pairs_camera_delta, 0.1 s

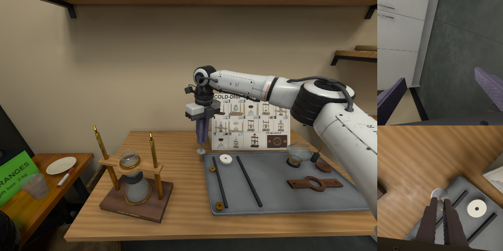R 55 61 601, 0 86 50, 85 -27 45, 12. L 186 891 11, 85 35 40, -41 91 6, 128. Base. Head -24 30. Camera 1380, 0 -87 -50

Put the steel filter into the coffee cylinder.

R: position x=-28 y=-17 z=-41 rotation rx=-0.2 ry=+1.3 rz=+0.8 grip=-11 | L: position x=+0 y=+0 z=+0 | base forward=+0 left=+0 turn_left=+0.0 | head pan=+0.1 tilt=+0.1
